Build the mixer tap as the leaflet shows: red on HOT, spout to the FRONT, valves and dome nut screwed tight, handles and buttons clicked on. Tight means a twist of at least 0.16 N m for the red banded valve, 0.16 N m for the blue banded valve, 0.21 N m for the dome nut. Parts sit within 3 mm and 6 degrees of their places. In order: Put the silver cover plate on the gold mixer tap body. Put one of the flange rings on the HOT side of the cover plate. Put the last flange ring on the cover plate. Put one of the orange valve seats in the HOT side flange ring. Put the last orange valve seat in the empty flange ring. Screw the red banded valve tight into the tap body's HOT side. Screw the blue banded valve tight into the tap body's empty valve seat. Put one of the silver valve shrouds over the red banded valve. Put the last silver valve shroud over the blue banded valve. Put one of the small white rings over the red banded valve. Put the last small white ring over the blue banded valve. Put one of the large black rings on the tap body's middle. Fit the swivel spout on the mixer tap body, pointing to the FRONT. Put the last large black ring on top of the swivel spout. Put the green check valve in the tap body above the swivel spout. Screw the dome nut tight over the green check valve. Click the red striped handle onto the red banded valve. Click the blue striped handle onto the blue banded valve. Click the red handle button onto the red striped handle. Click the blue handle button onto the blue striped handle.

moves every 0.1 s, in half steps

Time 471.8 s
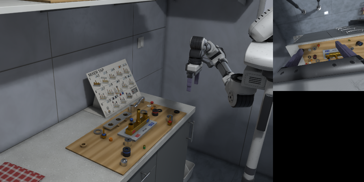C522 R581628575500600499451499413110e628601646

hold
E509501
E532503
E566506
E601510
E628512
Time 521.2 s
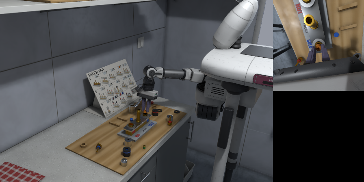C522 R522677597491599487416500555018e616630616

R500510500
R500512500
R501508502
R502506503
R502506503
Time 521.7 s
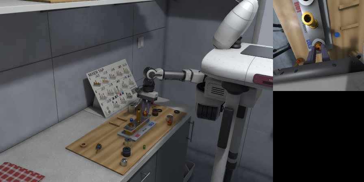C522 R523679598491599487416500555018e616631616

R502506503503502498500
R501504502507502496500
R500504500517500489500
R499506498523500487500
R499504498518500491500
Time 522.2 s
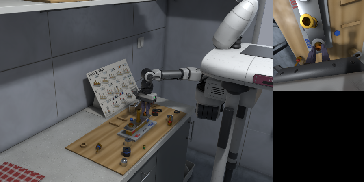C522 R523680597498600499417499555018e612626617

R499500498507500496500
hold
R500500500
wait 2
R500502500500500500511
hold
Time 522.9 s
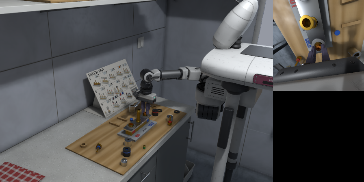C522 R523680598499600500417499555018e611625617

hold
hold
hold
hold
hold
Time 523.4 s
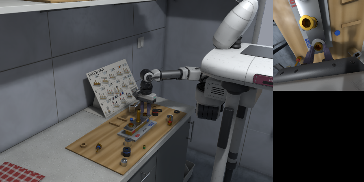C522 R523680597499600500417499555029e611625617

hold
R516490499500496500513
R535478499500488500500
R565476498500478500500
R592482497500468500500
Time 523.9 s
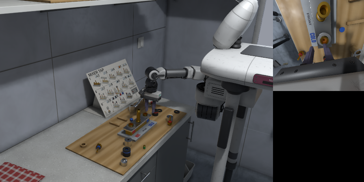C522 R532677597499600500411499546039e618624615

R608492496500464500500
R610500497500462500500
R600508496499464498500
R586516496499470498500
R558520498499480498500
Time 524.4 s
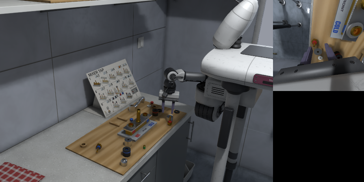C522 R557678596499600500402499517042e645630603

R533520500499490498500
R513512498
R506506501
hold
hold
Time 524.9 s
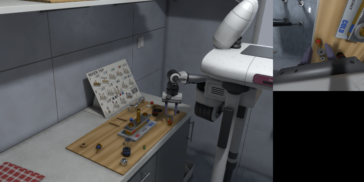C522 R560680596499600500401499515042e649632600

hold
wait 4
R501504497501492502500
R501510497501486502500
R501522497500488500500
R499534498500492500500
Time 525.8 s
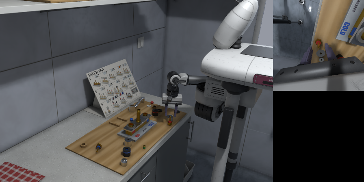C522 R560683596499600500400499508042e650634599

R499548498
R500556500500498500500
R500550500
R500538500
R500520500
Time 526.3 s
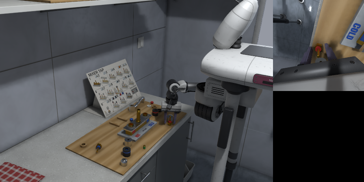C522 R560695595499600500400499506042e650640599

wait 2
R500498500500500500460
R500500500500500500460
R500500500500500500460
hold
R500500500
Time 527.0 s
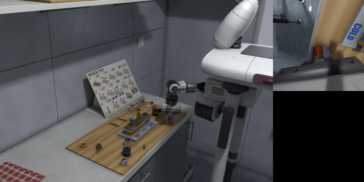C522 R560695595499600500400499506026e650640599

R500500500500500500473
hold
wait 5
R496476498
R488450493502494499500
R464426481502468496500
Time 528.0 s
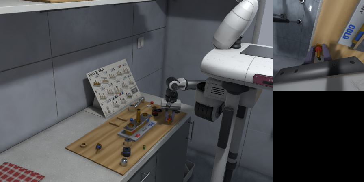C522 R558689594500600501400499503025e649638600

R438416467500438493500
R418414458497420492500e381424564
R409420452497414492500e369420555
R402428449497410492500e358430546
R398436447495406492500e354428529
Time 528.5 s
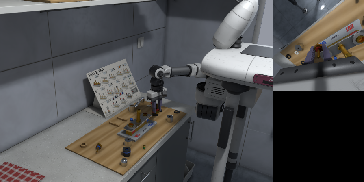C522 R538670584505600501418505442025e619620614

R394446445495404492500e348440516
R392456442492402491500e342466508
R388480439491398489500e340482497
R392506444489398490500e351488485
R413542454491418494500e386510486
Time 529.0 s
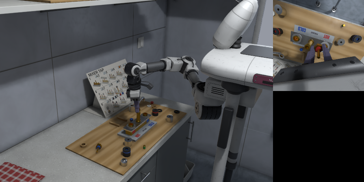C522 R508663569513599502501502400025e580611615

R440568470493446497500e418538492
R468570485497472499500e457542500
R488550496
R499526498
R500512500
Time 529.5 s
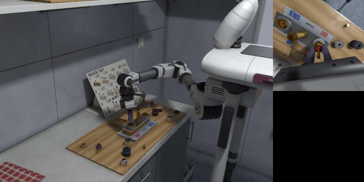C522 R502675566514599503519500402025e568618614

hold
R501502502
hold
hold
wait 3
R500506500499500498500
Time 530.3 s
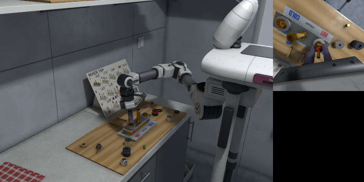C522 R502676566514599503519500402025e568618614

R499510498
R497512499
R497508499
R497506499
R494504499
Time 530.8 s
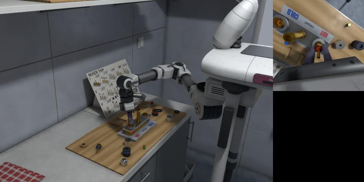C522 R502678566515599503519500402025e567619614

R494504499499500503500
R494502499497500509500
R498502501496500519500
R501502502494500528500
R501504502495500522500
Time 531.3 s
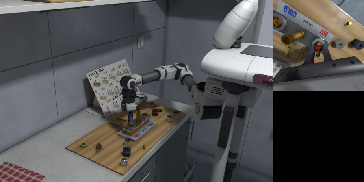C522 R502679566504600500519500402026e573621616

hold
R503506501
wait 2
R503496501
R503488501
R503484501498502508500
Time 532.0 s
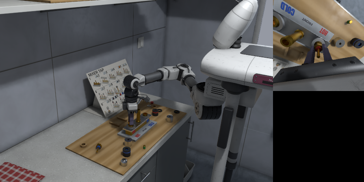C522 R501679566500600499519499402025e576622617

R503480501496502519500
R503480501495500525500
R503488501495500522500
R500500500497500514500
hold
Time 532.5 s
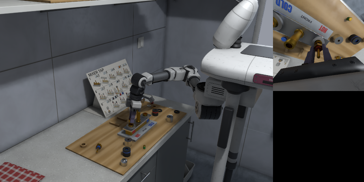C522 R502676566484599496519500402025e585625619

hold
hold
hold
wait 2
R496504501498500508500
R493508500498500516500
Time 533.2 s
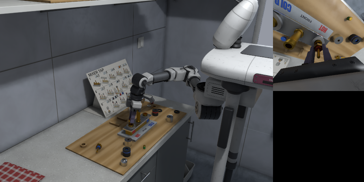C522 R501676566481598496519500402025e586626619

R497510499497500514500
R502508499
R503506501
R506506501
R504506502502500496500
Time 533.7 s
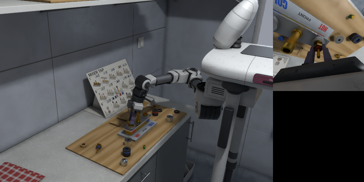C522 R502678566475597495519500402025e590629619

R501504502503500491500
R497504499505500478500
R494506499506500470500
R494506499505500478500
R496506501
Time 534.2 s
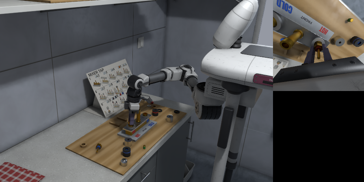C522 R501679566491600498519500402026e580624618

hold
hold
R496506501497546499500
R496506501494592499500
R496506501492616498500
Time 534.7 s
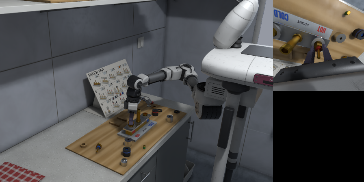C522 R501679566492600500489499401025e579622618

R497506499490618499500
R497506499488618500500
R496506498488618500500
R496506498488618500500
R496506498488618500500
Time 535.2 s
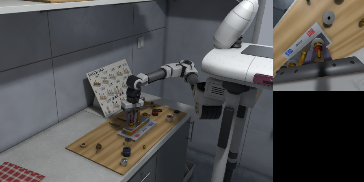C522 R502679566493600500409494458026e579616616

R496504498488618503500
R494504499488620503500
R494504499489620502500
R493504497491618501500
R493504497491618501500
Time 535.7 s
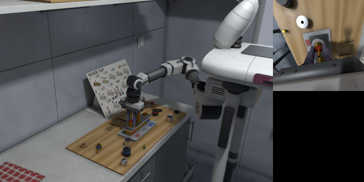C522 R502679566494600499418495557026e580610615

R493504497491618501500
R494504499491618501500e502486496
R494504499491618501500e499512503
R494504499491618501500
R494504499491618501500e501492497
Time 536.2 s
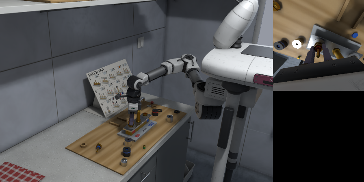C522 R502679566493600499506501600025e581607614

R493504500490620499500e498512504
R493504500488620500500e499520506
R493504500488618500500
R493504500489618502500e503492498
R493504500489618502500e503514505
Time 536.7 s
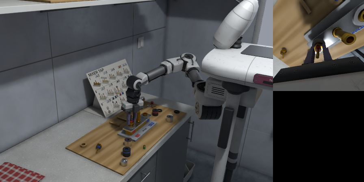C522 R502679566494600500589506545026e580606614

R494504499489618502500
R494504499489618502500e503494498
R494504499492612503500
R496502501495574503500
hold
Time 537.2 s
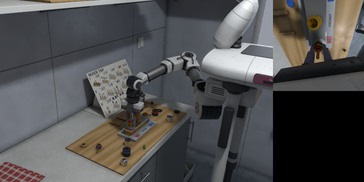C522 R502679566493600499590506457026e580604613

R496502501498506504500
hold
R496504501499500503510
hold
hold
hold
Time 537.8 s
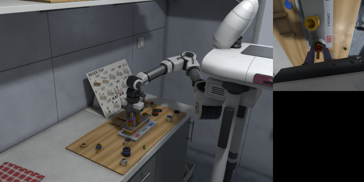C522 R501679566493600499589505455028e580604613

hold
hold
R500498500501492502500
R500498500503452501500
R500500500506408501500
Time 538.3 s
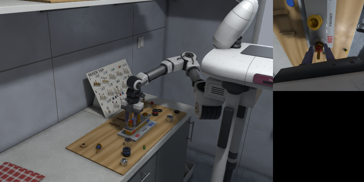C522 R501680566492600499591507459036e581605613

R499500498508384502500
R500500500509378503500
R500500500509376503500e497538509
R499500503508376502500
R500500500508376502500
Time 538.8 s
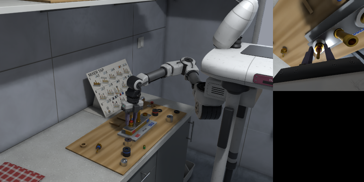C522 R501680566492600498575507566036e580613616

R500500500510376501500
R500498500511376502500
R499498498509376503500
R500500500508378502500
R500500500508378502500
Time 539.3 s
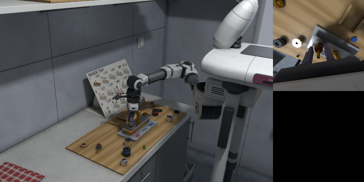C522 R501679566492600499477499597036e580619617

R500500500508376502500
R500500500508376502500
R500500500510376501500
R500500500511376502500
R500500500509376503500
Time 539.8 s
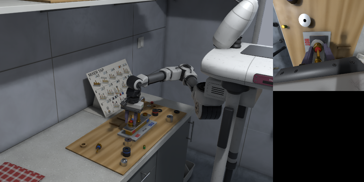C522 R501679566492600499403493524036e579624618

R500500500508378502500
R500500500510378501500
R500500500510376501500e497520502
R500500500508376502500
R498498501508376502500
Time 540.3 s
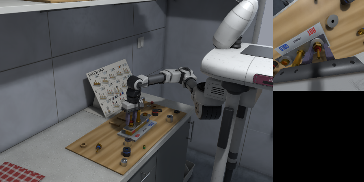C522 R501679566492600498434493425036e579629618

R498498501510376501500
R500500500510384501465
R500500500506426501500
R500500500503470501500
hold
